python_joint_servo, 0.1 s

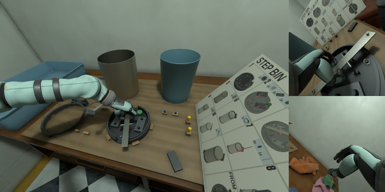R joints 90 133 -57 94 140 -51 3, 475 -550 1168, 50 0 -87, 87 -1 50, 30, tips 13 18 104, 18 61 105, 3 61 105. L joints 99 86 -87 113 134 -49 -26, 509 200 852, 0 -3 -100, -30 95 -3, 8, tips 15 -24 90, 16 -53 92, 6 -37 53. Torso joints 126. Base. Camera 237 24 1238, 73 24 -64, 25 -96 -8
right.servo_j([1.573, 2.328, -1.003, 1.645, 2.437, -0.897, 0.054])
right.gripper.move(0.030)
right.move_thumb(0.013, 0.018, 0.104)
right.move_index(0.018, 0.061, 0.105)
right.move_middle(0.003, 0.061, 0.105)
left.servo_j([1.727, 1.500, -1.524, 1.964, 2.346, -0.851, -0.456])
left.gripper.move(0.008)
left.move_thumb(0.015, -0.024, 0.090)
left.move_index(0.016, -0.053, 0.092)
left.move_middle(0.006, -0.037, 0.053)
torso.move(0.126)
base.move(0.000, 0.000, 0.000)

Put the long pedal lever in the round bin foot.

right.move_index(0.018, 0.060, 0.105)
right.move_middle(0.003, 0.060, 0.105)
left.servo_j([1.703, 1.478, -1.489, 1.924, 2.438, -0.931, -0.568])
left.gripper.move(0.000)
left.move_thumb(0.017, -0.033, 0.086)
left.move_index(0.017, -0.043, 0.087)
